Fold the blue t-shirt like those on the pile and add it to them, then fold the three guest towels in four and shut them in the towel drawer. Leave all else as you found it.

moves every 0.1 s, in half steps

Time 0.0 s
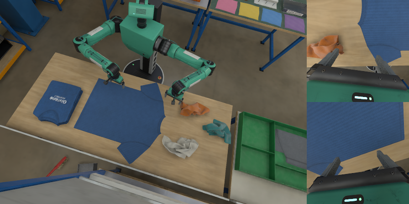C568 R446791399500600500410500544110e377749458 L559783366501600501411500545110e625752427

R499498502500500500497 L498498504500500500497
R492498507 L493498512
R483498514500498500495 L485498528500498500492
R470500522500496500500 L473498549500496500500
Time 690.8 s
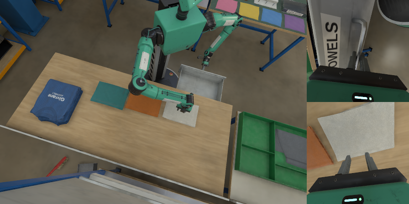C568 R579800351500600500594500466043e493713358 L657863488481564425516577562011e700747560

L501502519
L501502519
L499502518
L499502518
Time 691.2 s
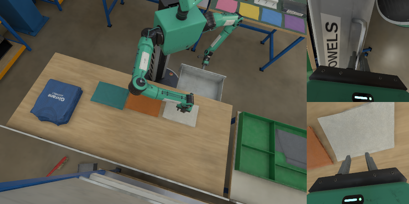C568 R579800351500600500594500466043e493713358 L658863490481564425516577562011e701746560

L499502518
L501502519
L501502519
L499502518
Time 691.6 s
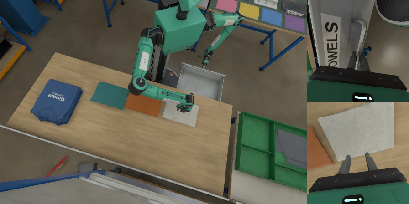C568 R579800351500600500594500466043e493713358 L658863493481564425516577562011e701745560

L500502516
L499502518
L501502519
L501502519
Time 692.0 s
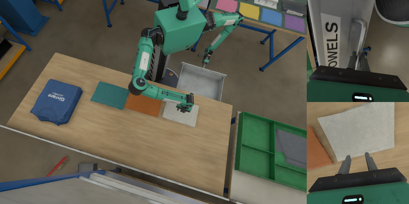C568 R579800351500600500594500466043e493713358 L659863495481564425516577562011e701745560

L501502519
L501502519
L501502519
L501502519
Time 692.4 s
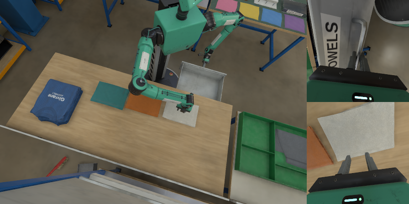C568 R579800351500600500594500466043e493713358 L660863498481564425516577562011e702744560

L499502518
L499502518
L499502518
L501502519
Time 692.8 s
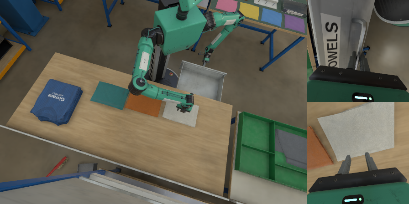C568 R579800351500600500594500466043e493713358 L660863500481564425516577562011e702743560

L499502518
L499502518
L499502518
L501502519
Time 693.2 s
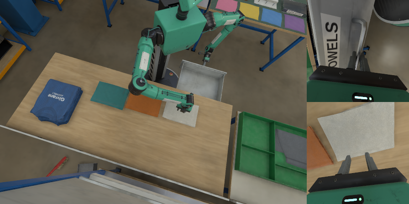C568 R579800351500600500594500466043e493713358 L661863502481564425516577562011e702742560

L501502519
L501502519
L501502519
L501502519
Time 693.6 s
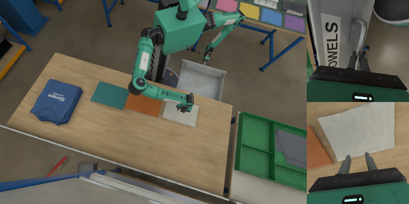C568 R579800351500600500594500466043e493713358 L661863504481564425516577562011e702742560

L502502522
L499498502500500500500
hold
hold
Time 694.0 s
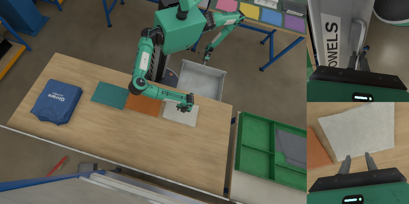C568 R579799351500600500594500466043e493713358 L661863504481564425516577562011e702742560

hold
hold
L498498499
hold
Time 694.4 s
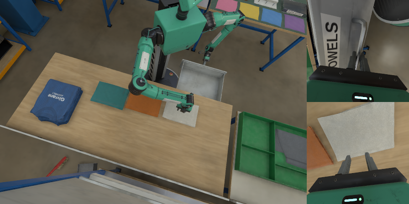C568 R579799351500600500594500466043e493713358 L661863504481564425516577562011e702742560

hold
hold
L498498499500500500524
hold
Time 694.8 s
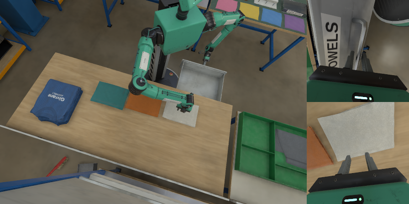C568 R579799351500600500594500466043e493713358 L661863504481564425516577562033e702742560

hold
hold
L499496506
L503488520
L507478533500500500503
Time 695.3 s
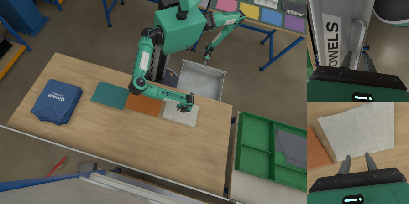C568 R579799351500600500594500466043e493713358 L662862506481564425516577562035e703740560

L510460537503498499500
L512444532506496497500
L520432513515494492500
L530426496521492491500
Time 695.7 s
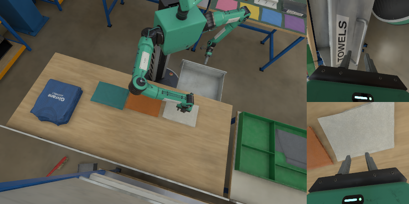C568 R579799351500600500594500466043e493713358 L665853512483567428516574565038e708727556

L539424487521490491500
L545430484523488492503
L547444480525486491500
L547456473528486495500
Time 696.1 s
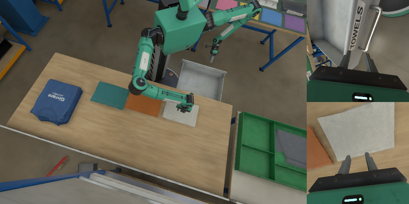C568 R579800351500600500594500466043e493713358 L675837508495581442514558580041e712706544

L544468460529484497500
L542474448529482497500e503448452
L536478438529482497500e509458425
L531480430528482499500e512460390
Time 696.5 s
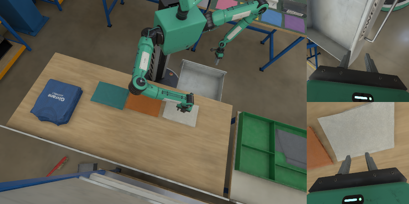C568 R579799351500600500594500466043e493713358 L685831497503592461504539592041e713693532

L522482426528480499500e508458350
L509482425528480499500e495460324
L494480424524480502500e476462326
L480476423518476505500e466464357
